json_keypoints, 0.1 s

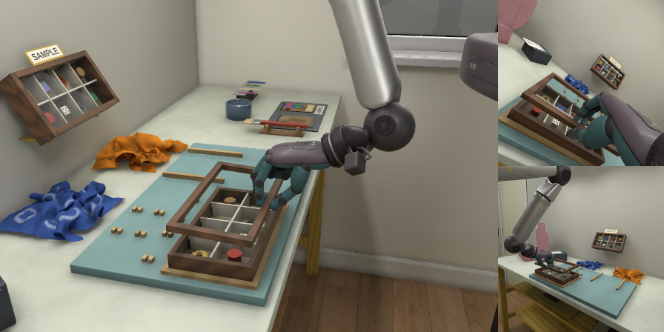R 469 -68 923, 35 -16 -92, 84 -39 38, 8, tips 15 35 124, 25 58 126, 5 58 125, -10 42 56, -22 42 51. Base. Camera 603 631 1309, -13 -90 -41, -99 14 -1
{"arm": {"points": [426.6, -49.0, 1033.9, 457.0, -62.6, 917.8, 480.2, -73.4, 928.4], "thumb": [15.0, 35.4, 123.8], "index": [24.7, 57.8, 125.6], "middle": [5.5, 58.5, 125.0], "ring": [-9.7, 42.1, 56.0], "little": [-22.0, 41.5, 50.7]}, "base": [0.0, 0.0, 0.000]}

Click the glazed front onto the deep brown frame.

{"arm": {"points": [427.0, -47.1, 1022.4, 460.8, -61.3, 907.7, 477.8, -68.7, 915.3], "thumb": [18.1, 58.7, 114.6], "index": [20.7, 43.8, 119.6], "middle": [5.1, 46.5, 119.2], "ring": [-10.7, 43.1, 56.0], "little": [-21.7, 41.5, 50.7]}, "base": [0.0, 0.1, 0.000]}
